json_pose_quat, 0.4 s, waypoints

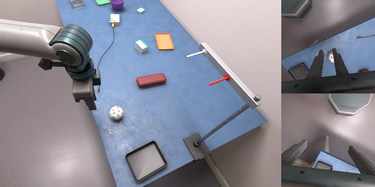R 473 -223 219, 0 0 -100, 0 100 0, 128. L 713 33 172, -1 0 -100, 58 81 0, 27. Camera 613 -263 689, 42 34 -84, 72 -69 7
{"right": {"position": [0.473, -0.223, 0.219], "rotation": [0.001, -0.001, -1.000, 0.000], "gripper": 0.128}, "left": {"position": [0.713, 0.033, 0.172], "rotation": [0.004, -0.306, -0.952, 0.001], "gripper": 0.027}}

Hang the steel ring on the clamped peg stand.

{"left": {"position": [0.725, -0.047, 0.079], "rotation": [-0.001, -0.492, -0.870, -0.001]}}
